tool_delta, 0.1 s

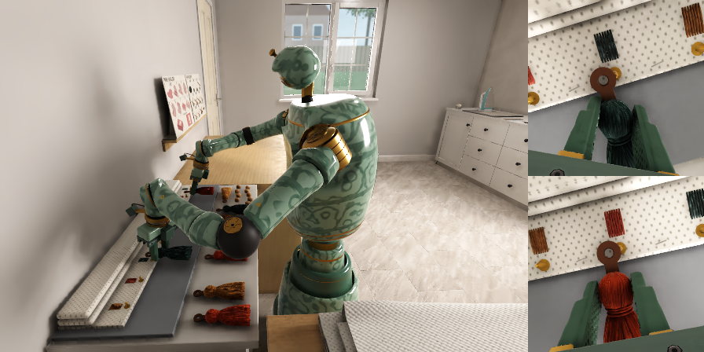R -328 512 1101, -34 94 -1, -3 0 100, 29. L -323 517 662, -15 99 9, 46 -1 89, 29. Base. Camera 1350, 0 37 93, 100 1 0

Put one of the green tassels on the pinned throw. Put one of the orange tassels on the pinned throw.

R500509508500500499490 L503509503500500500472 B500500500
